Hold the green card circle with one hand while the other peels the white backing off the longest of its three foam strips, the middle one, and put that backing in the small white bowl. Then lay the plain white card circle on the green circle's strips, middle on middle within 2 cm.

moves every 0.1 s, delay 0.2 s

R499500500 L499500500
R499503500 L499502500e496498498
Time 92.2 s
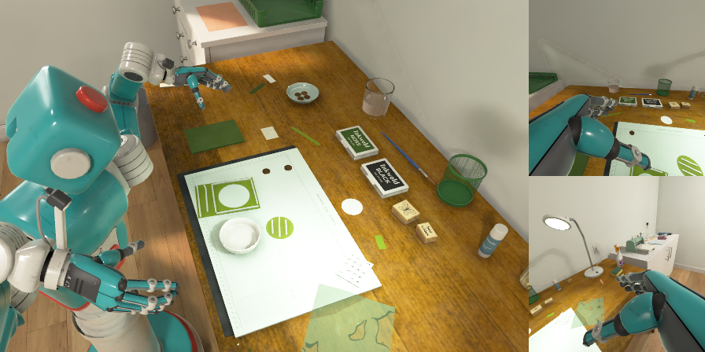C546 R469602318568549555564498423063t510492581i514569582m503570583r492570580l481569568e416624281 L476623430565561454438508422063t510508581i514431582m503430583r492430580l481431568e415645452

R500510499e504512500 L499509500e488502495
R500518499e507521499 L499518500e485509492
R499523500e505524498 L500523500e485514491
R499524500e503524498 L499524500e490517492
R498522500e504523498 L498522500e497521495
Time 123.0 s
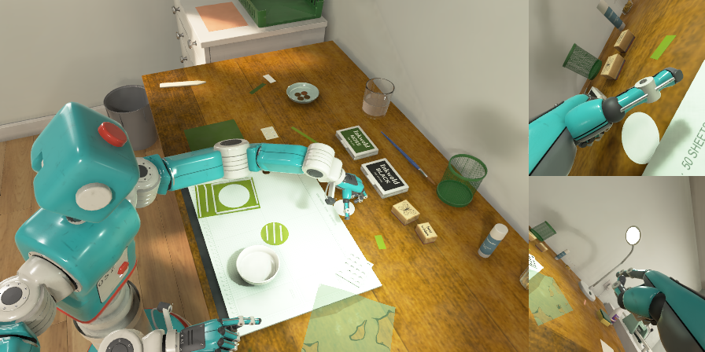C546 R492650316576564509564423508000t521552562i519573580m503526542r493525539l486525536e414655277 L552683409507600500401507490021t575496545i512458573m504471549r494473544l486474540e482662425

L499496500t478506523
L499496500497498500500t461504528i499494500
L499498499493495501500t448498518
L498499499489493501500t455495505
L498499499487493501500t472494498
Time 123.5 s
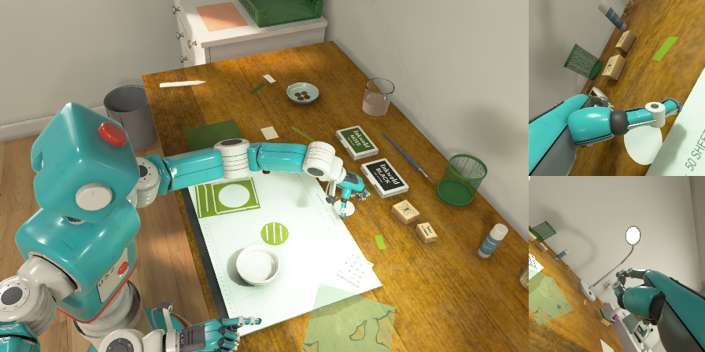C546 R492650316576564509564423508000t521552562i519573580m503526542r493525539l486525536e414655277 L552682409507600498401506488030t547501572i511451573m504471549r494473544l486474540e483662424

L498499499486492501500t489492497
L498500499486492502500t497494499i500503499
L497500499487492502500t500489498i502512495m500500498r500500498l500500499
L497500499488492501500t500496500i500499500m500500499r500500499l501500500
L498499500492495500500t500497499i500500501
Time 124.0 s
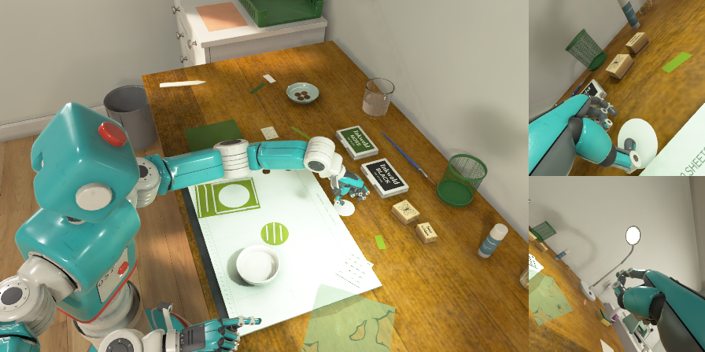C546 R492650316576564509564423508000t521552562i519573580m503526542r493525539l486525536e414655277 L552682408506597475404499473019t510491572i511452572m504471549r494473544l486474540e482663425

L498499500t500501500i499493502m500500501r500500501
Lt500501500
L498499499500500500500
hold
L498499500
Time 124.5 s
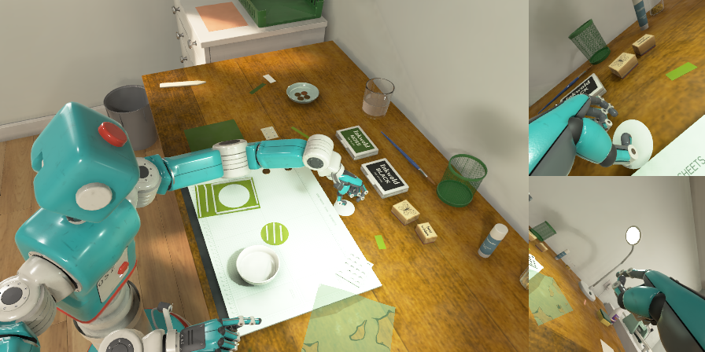C546 R492650316576564509564423508000t521552562i519573580m503526542r493525539l486525536e414655277 L552682407507594466405495468016t510487572i511451573m504471549r494473544l487474540e482663426

hold
hold
hold
hold
hold
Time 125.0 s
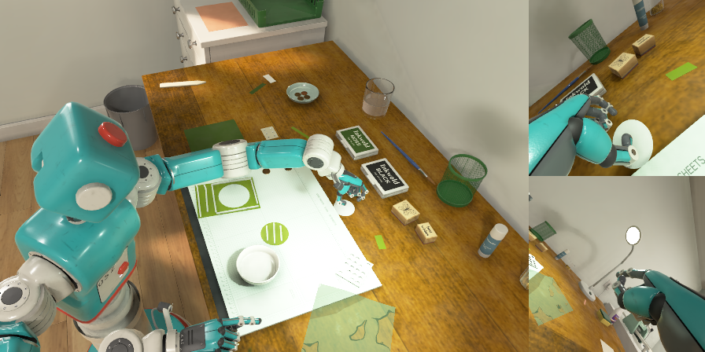C546 R492650316576564509564423508000t521552562i519573580m503526542r493525539l486525536e414655277 L552682407507594466405495468017t510488572i511451573m504471549r494473544l487474540e482663426

hold
hold
hold
hold
hold
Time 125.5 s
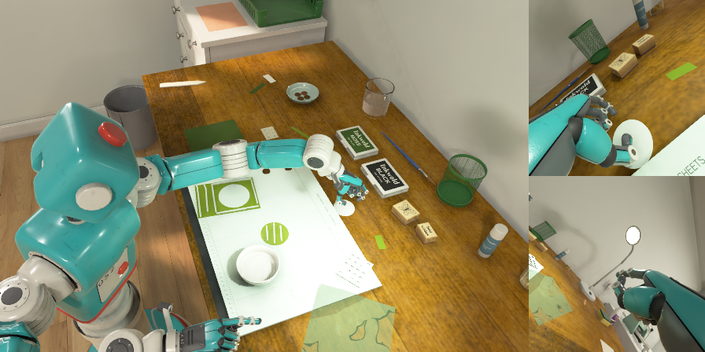C546 R492650316576564509564423508000t521552562i519573580m503526542r493525539l486525536e414655277 L552682407507594466405495468017t510488572i511451573m504471549r494473544l487474540e482663426

L498502500
L497505500
L497506501
L497505501
L498504500
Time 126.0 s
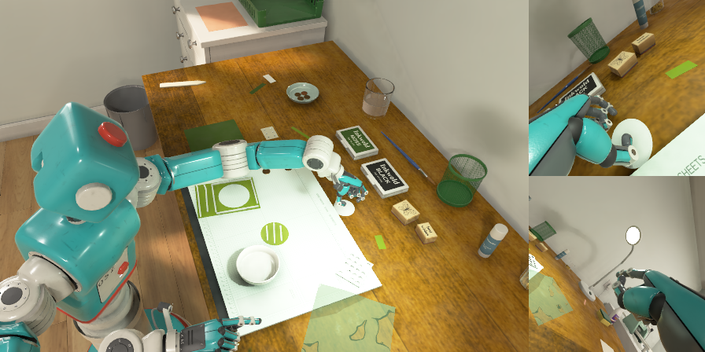C546 R492650316576564509564423508000t521552562i519573580m503526542r493525539l486525536e414655277 L552683407507594466405495468017t510488572i511451573m504471549r494473544l487474540e481664427

L498503500
L498503500
L498502499
L498503499
hold
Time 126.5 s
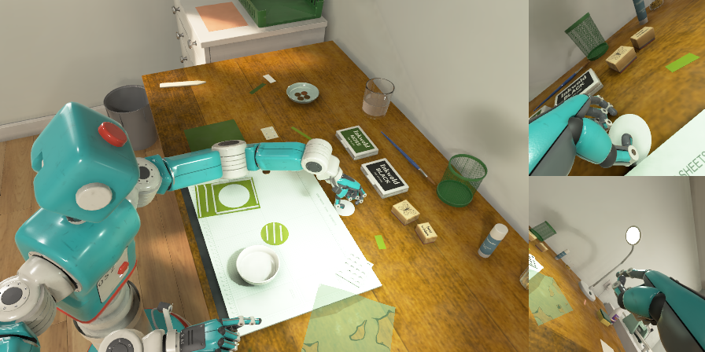C546 R492650316576564509564423508000t521552562i519573580m503526542r493525539l486525536e414655277 L552686408507594466405495468017t510488572i511451572m504471549r494473544l487474540e481665427

L498503500i499500502
hold
Lt500500501
hold
hold
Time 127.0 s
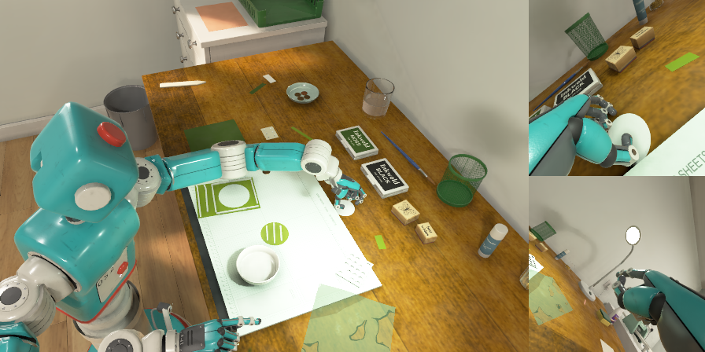C546 R492650316576564509564423508000t521552562i519573580m503526542r493525539l486525536e415655277 L552686408507594466405496468017t511488572i511451572m504471549r494473544l487474540e481665427

Lt500495501i500504502
Lt500495500i500504501
Li500504501
Lt500497500i500504501
Li500504501
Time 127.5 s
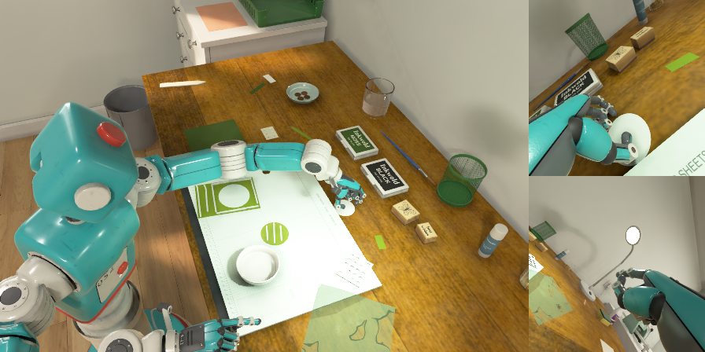C546 R492650316576564509564423508000t521552562i519573580m503526542r493525539l486525536e415655277 L552686408507594466405496468012t511484572i511454572m504471549r494473544l487474540e481665427

Lt500498500i500504501
L498503499t499501500i500501500
Lm500500499r500500499l500500499
hold
Lt500501501i500501501r500500498
hold
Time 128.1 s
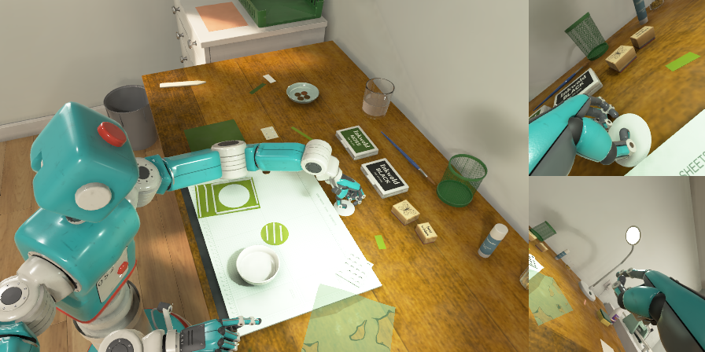C546 R492650316576564509564423508000t521552562i519573580m503526542r493525539l486525536e415655277 L552686408507594466405496468009t511482571i511456571m504471548r494473543l486474539e481665427

hold
hold
hold
L498500499
L498498499
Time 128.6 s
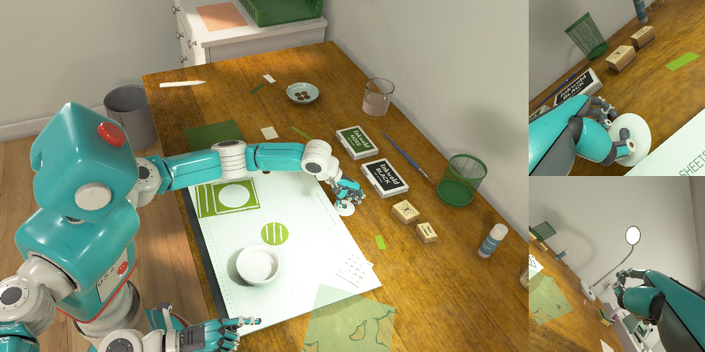C546 R492650316576564509564423508000t521552562i519573580m503526542r493525539l486525536e415655277 L552686408507594466405496468009t512482571i511455571m504471548r494473542l486474539e481665427

L498496499i500502500m500500499l500500499
L498496499t499500500i500502500
L498495499
L497495500
L497494500t500499500
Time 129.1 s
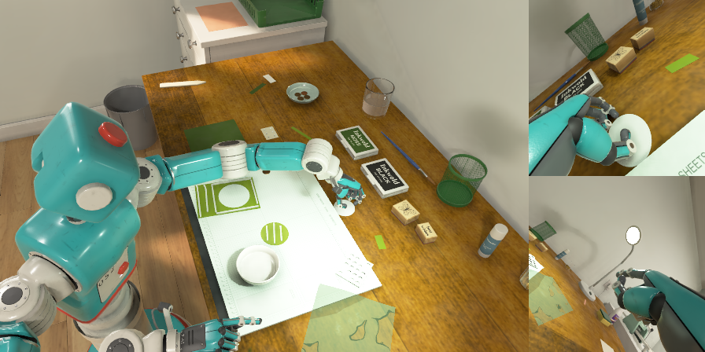C546 R492650316576564509564423508000t521552562i519573580m503526542r493525539l486525536e414655277 L552685408507594466405495468009t511483572i511456573m504471547r494473542l486474538e481664427

L497494499
L496494498
L496494498
L497495499
hold
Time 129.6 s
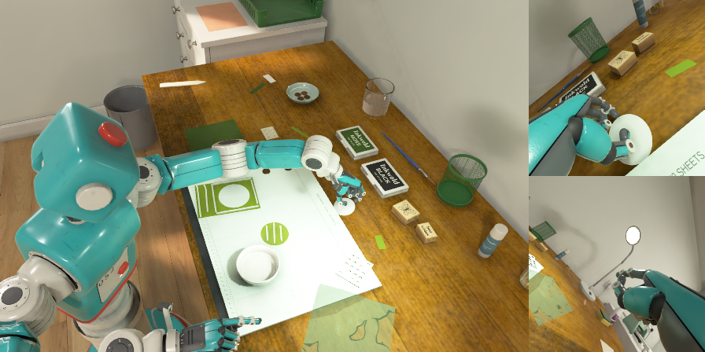C546 R492650316576564509564423508000t521552562i519573580m503526542r493525539l486525536e414655277 L551682407507594466405495468009t511482572i511455573m504471547r494473542l486474538e481663427

hold
hold
Li500503500
hold
hold
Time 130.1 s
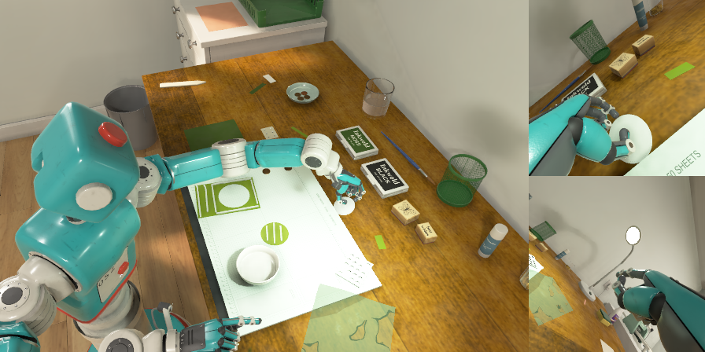C546 R492650316576564509564423508000t521552562i519573580m503526542r493525539l486525536e414655277 L551681407507594466405495468008t511482572i511456573m504471547r494473542l486474538e481663427

hold
hold
L496497499
L495494498
L494492498
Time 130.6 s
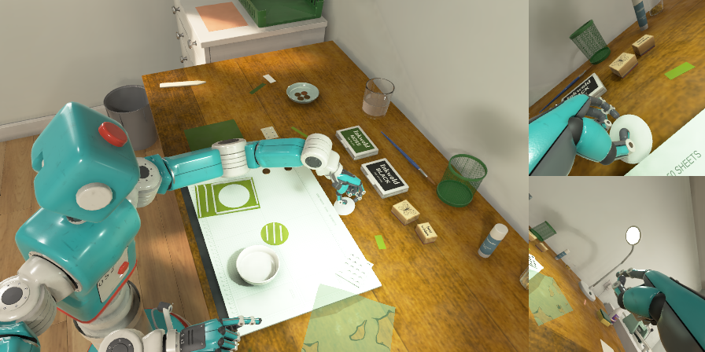C546 R492650316576564509564423508000t521552562i519573580m503526542r493525539l486525536e414655277 L551681407507594466405495468008t511482572i511456574m504471547r494473542l486474538e481663427

L493492498
L493493498502500501500
L494494498505500502500t500499500
L494497498507500501500
L494499497508499500500
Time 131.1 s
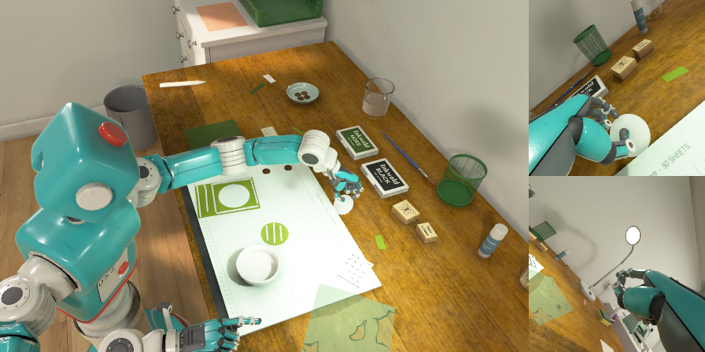C546 R492650316576564509564423508000t521552562i519573580m503526542r493525539l486525536e414655277 L549678407506595468405495468008t511482572i511456573m504471547r494473542l486474538e481662427

L494500498509499500500
L493501498509500500500
L493502497509500500500i501505499
L493502497509499500500
L493502497509499500500
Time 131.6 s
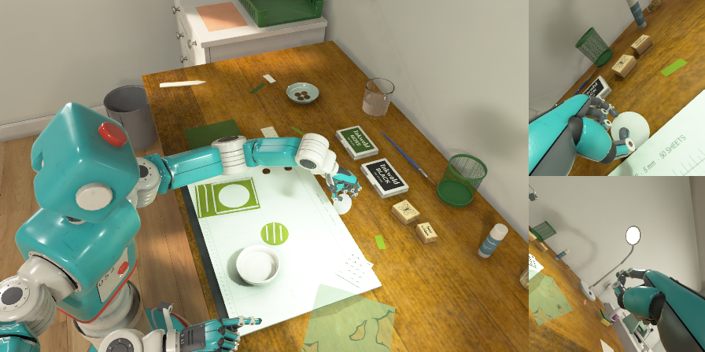C546 R492650316576564509564423508000t521552562i519573580m503526542r493525539l486525536e414655277 L547677406506598483406500467009t511481572i511452573m504471547r494473542l486474538e481661427

L493503498509500500500
L493504498509500500500
L494505498508499501500
L495505498505499501500
L496505499502500501500
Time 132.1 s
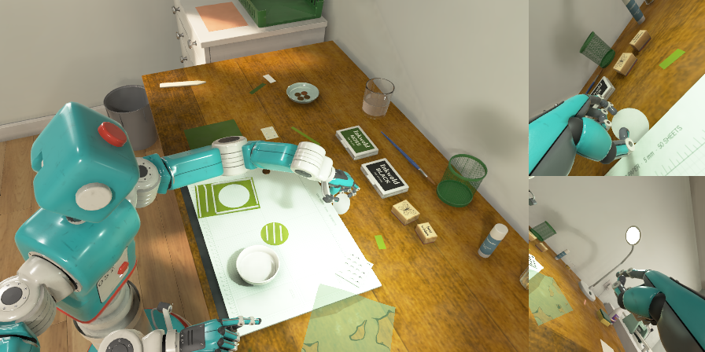C546 R492650316576564509564423508000t521552562i519573580m503526542r493525539l486525536e414655277 L545676406508600499406507466011t511481572i511449572m504471547r494473542l486474538e482661426

hold
hold
hold
L497501500t500499499i500511500
L497497500i501511500m500500499
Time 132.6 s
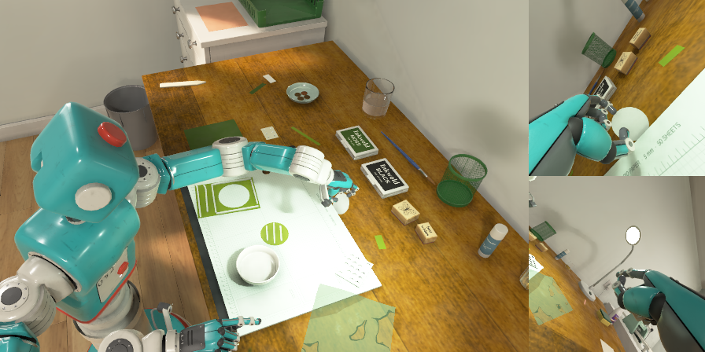C546 R492650316576564509564423508000t521552562i519573580m503526542r493525539l486525536e414655277 L545676405508600502406508466011t511481572i511449572m504471547r494473542l486474538e482661426

L497494499r500499499l500499499
L498492499500500501500m500500499
L499488500m500500499
L499488500t500499501i500503501m500500503r500501503l500501502
L498493500t500498501i500504501
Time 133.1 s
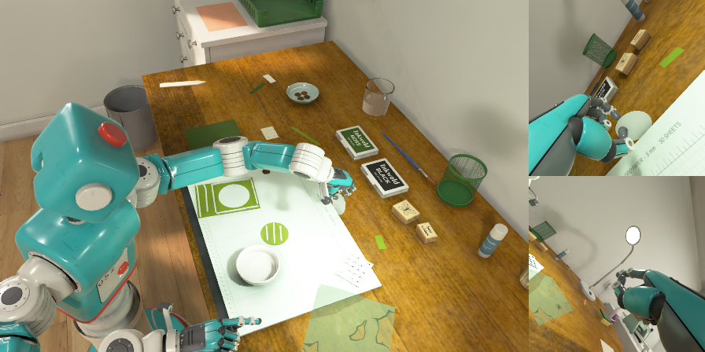C546 R492650316576564509564423508000t521552562i519573580m503526542r493525539l486525536e414655277 L544673405507600502406507466004t511480571i512460572m504471546r494473541l486473537e483660425

L498497500t500496501i500504501
Lt500496500i500505500l500500501
Lt500496500i500505499
Lt500496500
L500501500499500500500t500508500i499491500
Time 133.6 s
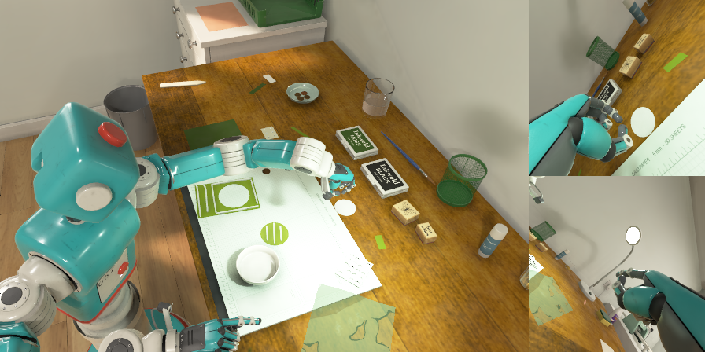C546 R492650316576564509564423508000t521552562i519573580m503526542r493525539l486525536e414655277 L544671405507600502406507466000t511476572i512465573m504471549r494474544l486474539e483659425

L503505502494500500500t499513500i498484500
L507510504489501500500
L508512505487501499500t500507500
L509512505487500499500
L509512505488500500500
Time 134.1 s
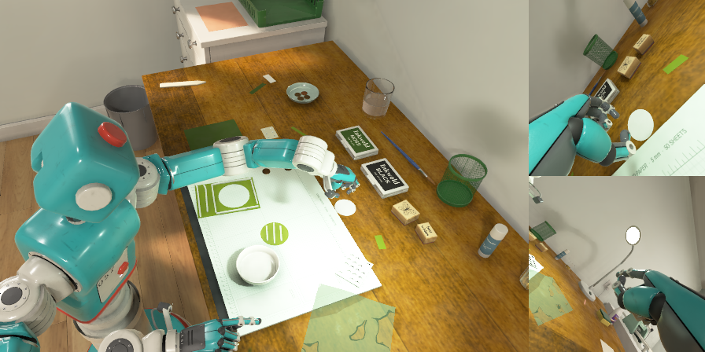C546 R492650316576564509564423508000t521552562i519573580m503526542r493525539l486525536e414655277 L547674406507599491406503466015t510486572i511452573m504471549r494474544l486474539e482661426

L508512505488501500500
L507512505488501500500
L506511504490500500500
L503510501494500500500
L500508500
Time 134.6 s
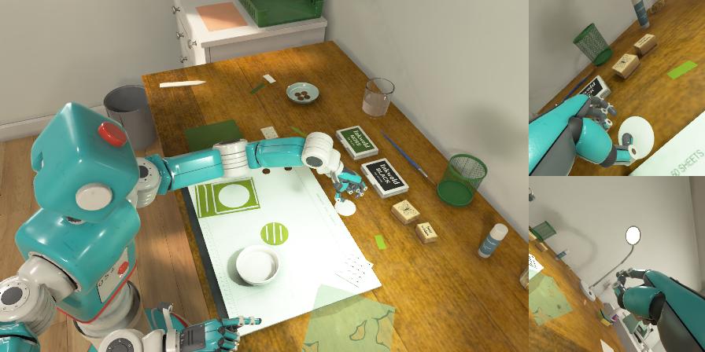C546 R492650316576564509564423508000t521552562i519573580m503526542r493525539l486525536e414655277 L552680408506595469406496467017t511488572i510451573m504471549r494474544l486474539e482663425

L498506500
L498506500
L498505499
L498504499
L498503500
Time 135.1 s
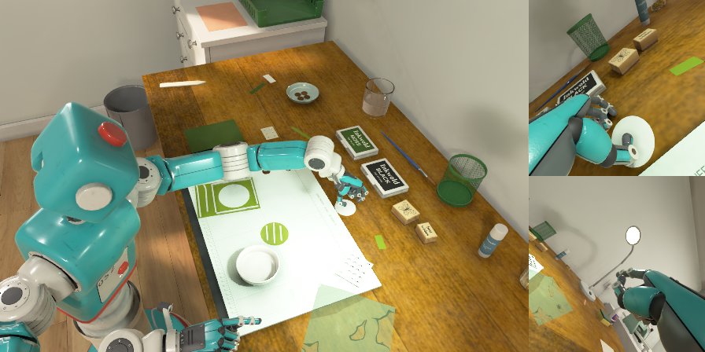C546 R492650316576564509564423508000t521552562i519573580m503526542r493525539l486525536e414655277 L553685408506594466406495468017t511488572i510451573m504471549r494474544l486474539e482665425

L498503500
hold
hold
L497502499t500493500i500504501
hold
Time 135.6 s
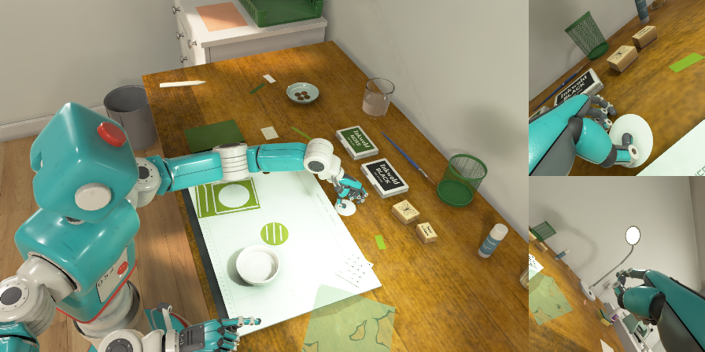C546 R492650316576564509564423508000t521552562i519573580m503526542r493525539l486525536e414655277 L553686408507594466406495468017t511488572i511451572m504471549r494474544l486474539e482665425

L497502499i500504501
L497501499t500498500i500504501
Li500499501
hold
L497501500t500498500
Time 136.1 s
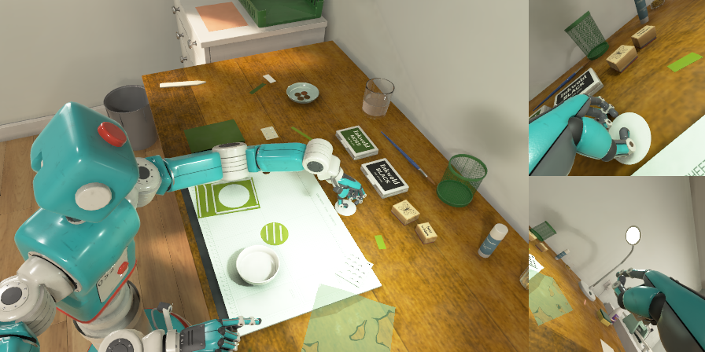C546 R492650316576564509564423508000t521552562i519573580m503526542r493525539l486525536e415655277 L552686408507594466406495467008t511481572i511455572m504471549r494474544l486474539e481665426

Lt500498500
Lt500498500
Lt499498500
hold
Lt500498500
hold
L497501499
Lt500499500
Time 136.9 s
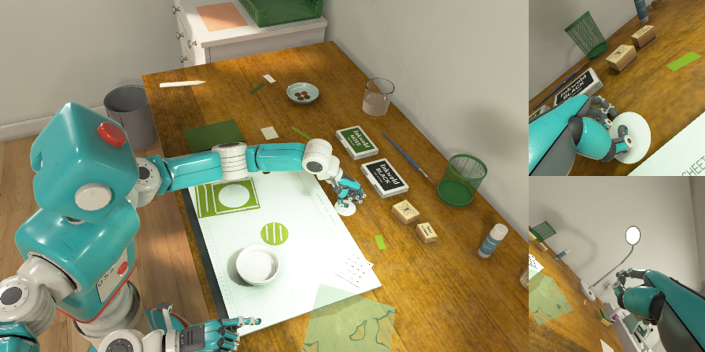C546 R492650316576564509564423508000t521552562i519573580m503526542r493525539l486525536e414655277 L552686408507594466406495468005t511477572i512454572m504471549r494474544l486474539e481665426

L496501499i499499501
L496501499t500503500
Lt500502500i500501501m500500499r500500499l500500499
L497501500
hold
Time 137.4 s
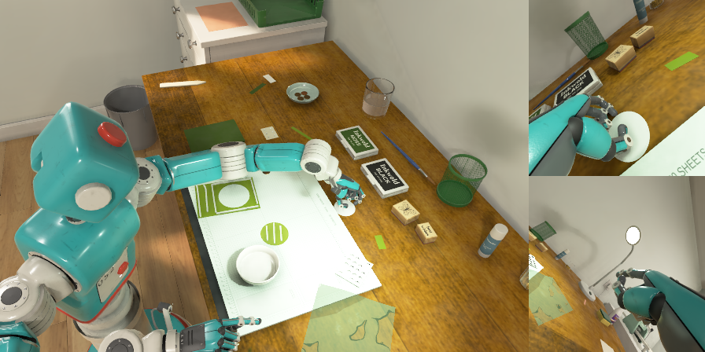C546 R492650316576564509564423508000t521552562i519573580m503526542r493525539l486525536e415655277 L551686408507594466406495468007t511478572i511452572m504471549r494474544l486474539e481665427

Lm500500499r500499499
hold
L497501499
hold
L498500500l500500499
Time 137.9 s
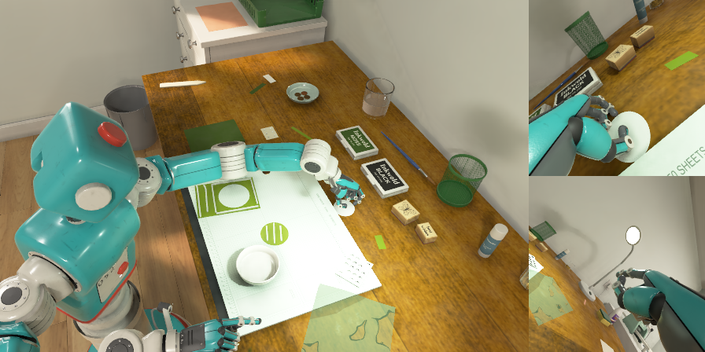C546 R492650316576564509564423508000t521552562i519573580m503526542r493525539l486525536e414655277 L551686408507594466406495468007t511479572i511453572m504471547r494473542l486474538e480665427

L498498500
L498497500
L498496500
L498495500
L498495499
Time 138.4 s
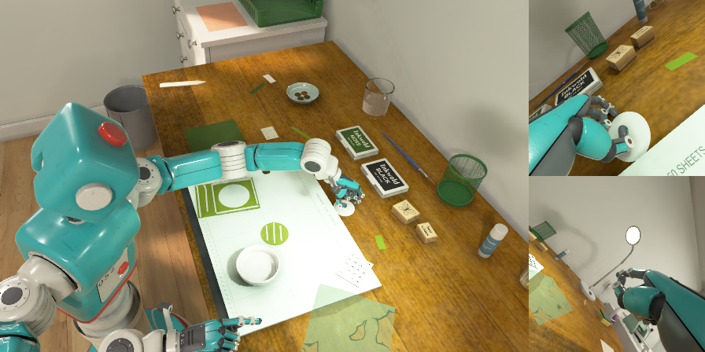C546 R492650316576564509564423508000t521552562i519573580m503526542r493525539l486525536e414655277 L551685408506594466406494468007t511479572i511453573m504471547r494473542l486474537e480665427

L498494499
L498494499
L497493499
L496493499
L496492499500501501500
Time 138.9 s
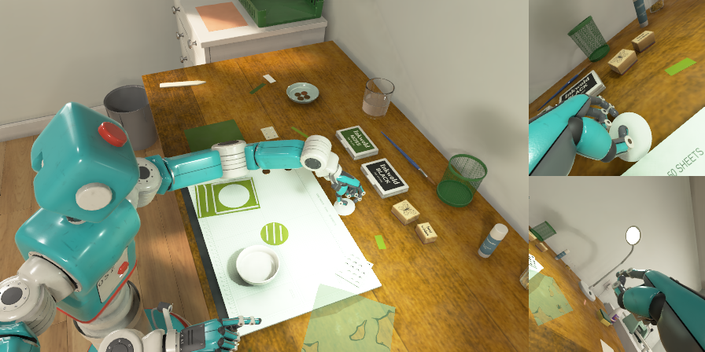C546 R492650316576564509564423508000t521552562i519573580m503526542r493525539l486525536e414655277 L551682408506594466406494468006t511479572i511453573m504471547r494473542l486474537e481664427

L495492499499502503500
L495492499499502505500
L495492499500502506500
L495492498502502508500
L494493497504502509500
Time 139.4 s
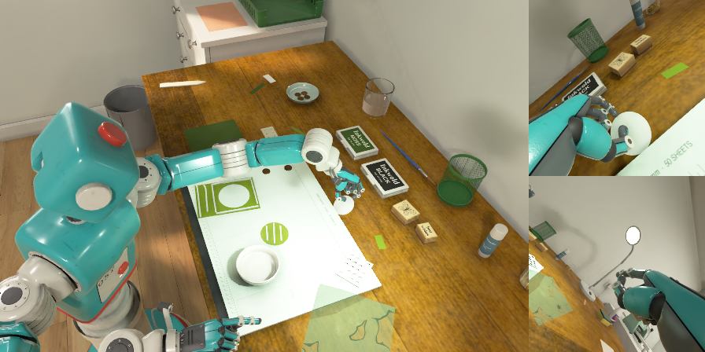C546 R492650316576564509564423508000t521552562i519573580m503526542r493525539l486525536e414655277 L549678407499594465405488470006t511478572i511454573m504471547r494473542l486474537e482662425

L494494497506502508500t500498500i500505500m500500502r500501502l500500502
L495495498506501507500
L496497499504500504500i500499500
hold
Lt500499500
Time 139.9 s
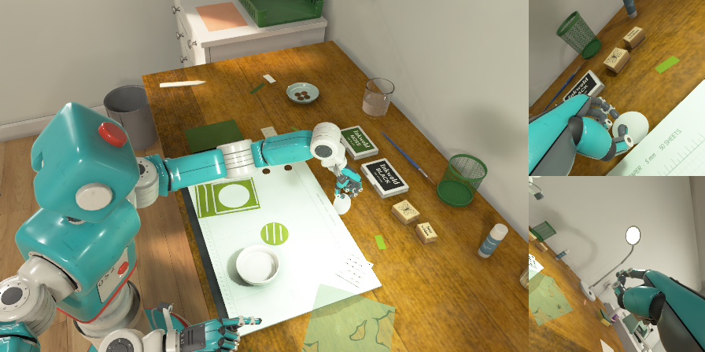C546 R492650316576564509564423508000t521552562i519573580m503526542r493525539l486525536e414655277 L547676406486595473407478471003t512477572i511457572m504471549r494474544l486474539e485657420

Lt500502500i499500500
Li500503500m500500499r499500499l500500499
hold
Lm500500498r500500498
Li500501500
